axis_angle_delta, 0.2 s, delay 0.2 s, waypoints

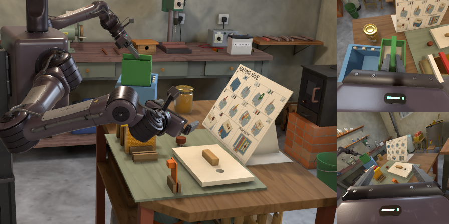R 323 -506 372, 76 63 -15, 56 -76 -34, 110. L 627 462 326, 59 -32 -74, -48 -88 0, 15. Base. Camera -299 -1601 792, 45 84 -31, 89 -46 5

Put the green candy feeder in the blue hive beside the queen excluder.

right position: -0.1 0.0 0.0; rotation: 0.35 -0.94 0.00 0.1
left position: 0.0 0.0 -4.5; rotation: -0.14 -0.42 0.90 0.9; gripper: 0.0
base: 0.0 0.0 0.0
